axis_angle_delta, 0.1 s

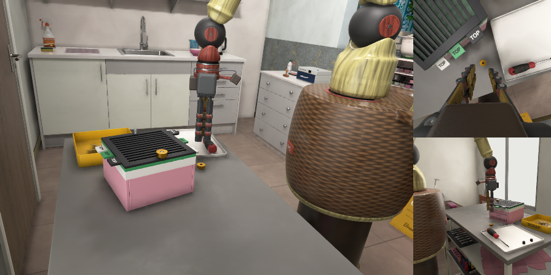R 483 38 123, 0 1 -100, -2 -100 -1, 34. Camera 510 848 434, -4 -93 -37, -100 2 7

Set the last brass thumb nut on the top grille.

position: 0.1 0.0 -4.7; rotation: -0.03 0.00 1.00 17.0
